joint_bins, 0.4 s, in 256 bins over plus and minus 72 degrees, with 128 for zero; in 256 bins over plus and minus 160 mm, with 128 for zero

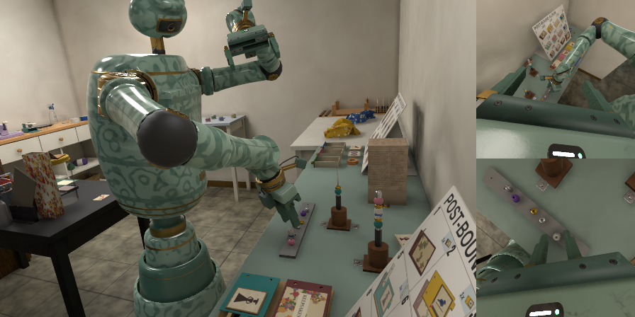R joints 84 53 -107 121 -142 62 22, 433 -175 841, 27 25 -93, 65 -76 -2, 31. L joints 99 23 -54 126 -123 85 -1, 364 -66 1251, 26 -79 -56, -96 -22 -15, 110. Torso joints 318. Base. Camera 483 -941 1232, -21 94 -27, 98 18 -11

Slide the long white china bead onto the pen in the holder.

127 129 128 128 127 127 129 72 128 128 128 128 128 128 128 255 128 128 128 128
